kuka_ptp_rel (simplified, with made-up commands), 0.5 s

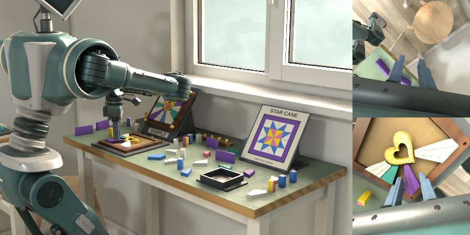R joints 73 12 -94 113 -108 90 -37, 300 24 42, 1 -1 -100, -65 -76 0, 32. L joints 86 99 -83 130 -87 92 -22, 290 398 155, 0 -1 -100, 80 60 -1, 28. Torso joints 352. Base. Camera -763 -1481 572, 65 72 -25, 74 -68 -2

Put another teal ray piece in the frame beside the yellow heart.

R: PTP_REL {A1 2.13, A2 22.08, A3 3.23, A4 11.01, A5 3.21, A6 -0.10, A7 -2.34}
L: PTP_REL {A1 -0.01, A2 0.04, A3 -0.01, A4 -0.02, A5 0.00, A6 -0.02, A7 -0.05}
